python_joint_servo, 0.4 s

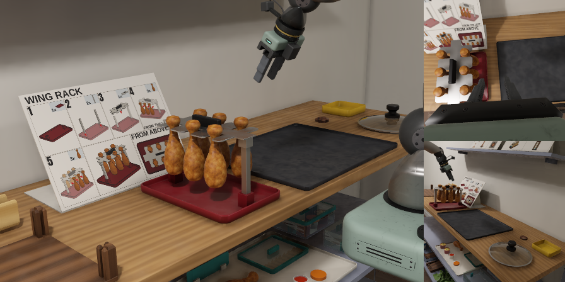R joints -18 -17 5 124 -14 45 30, 408 114 289, 51 0 -86, 0 -100 0, 43. Torso joints 489. Camera -421 1143 514, 68 -68 -29, -71 -70 -3
arm.servo_j([-0.317, -0.300, 0.079, 2.173, -0.244, 0.787, 0.524])
arm.gripper.move(0.043)
torso.move(0.489)

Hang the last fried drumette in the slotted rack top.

finish()
